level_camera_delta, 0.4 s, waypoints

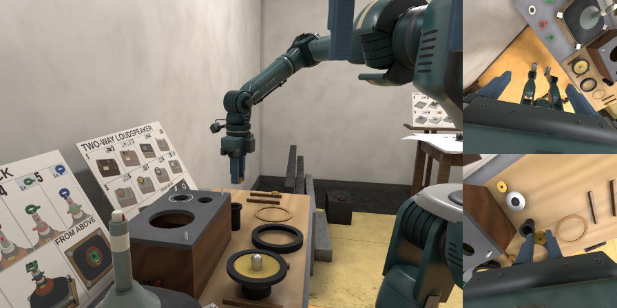R 15 274 874, -1 100 -1, 47 1 88, 24. L 131 -27 285, 0 100 0, -38 0 93, 110. Base. Camera 417, 0 23 97, 100 1 0

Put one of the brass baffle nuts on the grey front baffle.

R471466422501437501476 L500500500 B500500500
